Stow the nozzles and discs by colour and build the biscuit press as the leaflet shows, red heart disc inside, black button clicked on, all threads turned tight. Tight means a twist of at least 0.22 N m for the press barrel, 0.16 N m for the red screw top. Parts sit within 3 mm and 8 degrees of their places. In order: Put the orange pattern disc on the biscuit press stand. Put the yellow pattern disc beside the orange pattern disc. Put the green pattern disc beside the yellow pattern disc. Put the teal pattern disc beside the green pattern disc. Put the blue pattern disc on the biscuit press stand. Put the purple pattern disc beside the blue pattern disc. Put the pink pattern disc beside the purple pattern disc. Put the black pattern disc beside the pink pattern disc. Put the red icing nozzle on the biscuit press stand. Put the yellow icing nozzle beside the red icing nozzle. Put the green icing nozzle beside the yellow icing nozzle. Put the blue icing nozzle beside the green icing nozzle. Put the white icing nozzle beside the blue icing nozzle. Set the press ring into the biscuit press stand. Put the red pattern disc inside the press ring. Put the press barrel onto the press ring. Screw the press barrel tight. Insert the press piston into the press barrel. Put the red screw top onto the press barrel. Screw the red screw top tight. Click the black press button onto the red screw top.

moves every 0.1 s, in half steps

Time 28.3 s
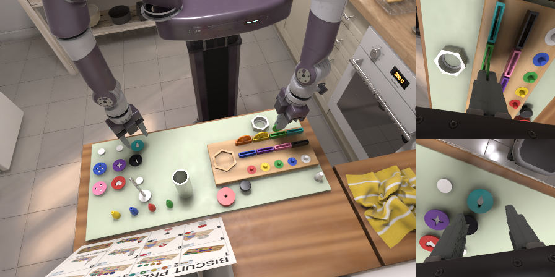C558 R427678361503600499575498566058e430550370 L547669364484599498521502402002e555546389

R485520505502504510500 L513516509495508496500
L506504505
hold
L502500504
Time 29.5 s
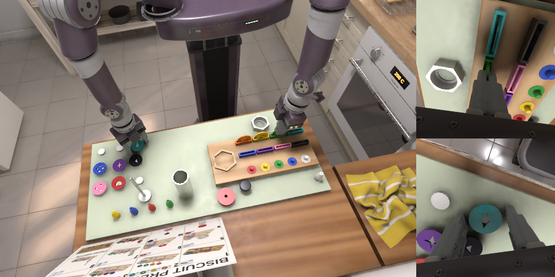C558 R426689361500600500575500566058e429562369 L548678364485599498519501402002e556554386

R500500503500502500484 L500506503500500500520
L500508503500500500500
hold
L502498501
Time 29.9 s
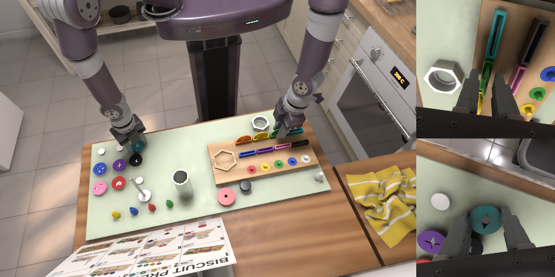C558 R425689361500600501576500565045e429562369 L548679364485599498519501402022e555556386

R503496503498498499500 L502492504
R504484501497496495500 L502476504
R508468499495492490500 L500456503
R527452499492486485500e502458523 L496436502e498474506
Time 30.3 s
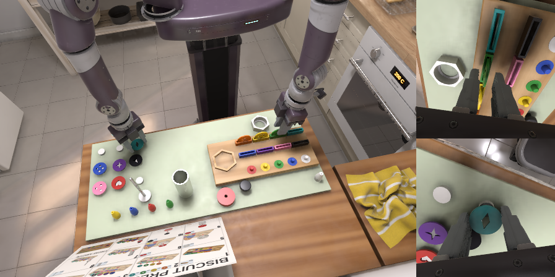C558 R427685360505600498573498568045e429559371 L548673364485599498519501402022e555551387

R548442496489482480500 L491428498502498501500
R580442490487476473500 L478434495508484507500
R610450486483472467500 L465446489518468513500
R626458482483470464500 L452460480526452519500
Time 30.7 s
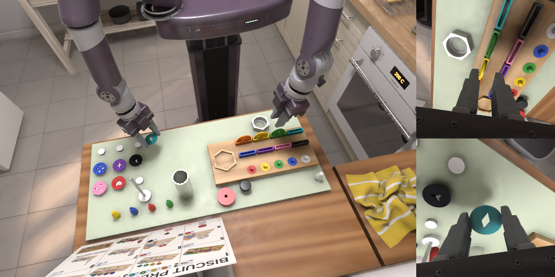C558 R446673357525596489558494581045e435551378 L542659362479598503535510407022e553540390

R630460480482468463500 L440470475530442523500
R629462482483468462500 L431474473533438526500
R631466483481468460500 L430476471533438526500
R632472487480468462500e543520490 L430480471533438526500
